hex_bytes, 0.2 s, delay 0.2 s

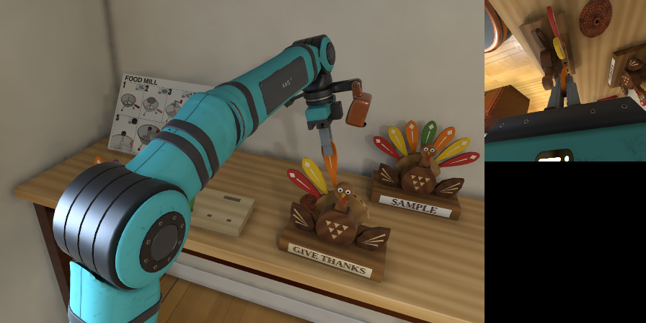R 226 355 733, 29 95 -13, 40 0 91, 7. Camera 606, 2 48 88, 100 -4 0

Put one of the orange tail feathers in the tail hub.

80780486E80A80081AFF8
